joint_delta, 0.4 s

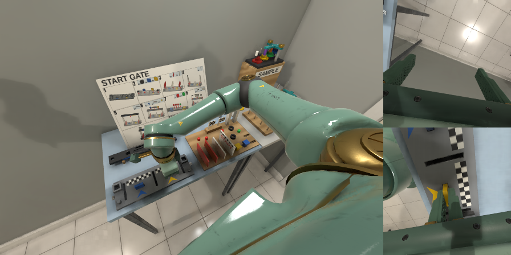R joints 83 34 -98 118 -141 98 -23, 389 -111 32, 0 0 -100, 99 -17 0, 7. L joints 141 58 -128 105 -102 100 -172, 474 338 249, 0 0 -100, 0 100 0, 110. Torso joints 276. Base. Camera 156 -46 529, 54 -39 -74, -58 -81 0

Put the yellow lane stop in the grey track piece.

R495500497495497495500510
